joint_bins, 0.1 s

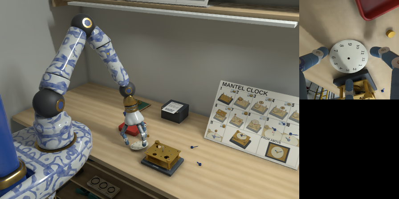R joints -13 40 -37 130 26 16 14, 368 -178 37, -6 -26 -96, 57 -80 18, 91, tips 0 -53 147, 46 27 147, -46 27 147. Torso joints 557. Base. Camera -446 -791 766, 74 50 -45, 56 -83 0

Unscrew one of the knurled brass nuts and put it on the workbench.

123 124 120 129 126 134 132 135 128 132 127 125 126 127 131 126 127 128 128 128 128
